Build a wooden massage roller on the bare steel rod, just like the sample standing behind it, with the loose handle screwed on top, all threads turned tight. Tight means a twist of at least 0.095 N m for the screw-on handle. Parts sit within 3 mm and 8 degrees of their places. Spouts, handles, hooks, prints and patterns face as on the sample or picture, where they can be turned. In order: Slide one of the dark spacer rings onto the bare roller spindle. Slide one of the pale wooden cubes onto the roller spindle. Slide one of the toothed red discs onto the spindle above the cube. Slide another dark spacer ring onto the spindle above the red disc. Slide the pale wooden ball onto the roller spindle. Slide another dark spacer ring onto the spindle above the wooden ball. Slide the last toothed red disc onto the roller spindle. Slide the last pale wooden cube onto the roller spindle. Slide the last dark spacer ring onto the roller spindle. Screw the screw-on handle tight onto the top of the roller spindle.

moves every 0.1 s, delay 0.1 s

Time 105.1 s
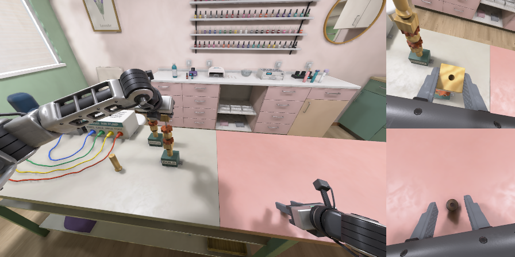C535 R581626307495579561600500507046e628549227 L471564363509572569599500488038e402545299 E506536

R500510506 L498539500
hold
R499500503 L499503504499500500500
hold
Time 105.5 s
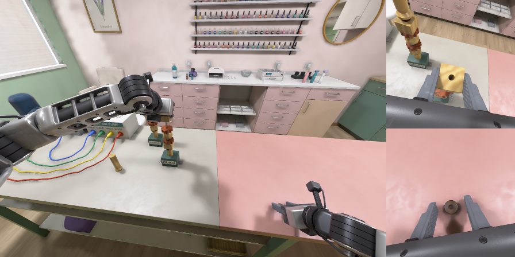C535 R581630309495579561600500507046e626556227 L471564363509568572599499488038e401545299 E506536

R500499501
L501504500
hold
hold
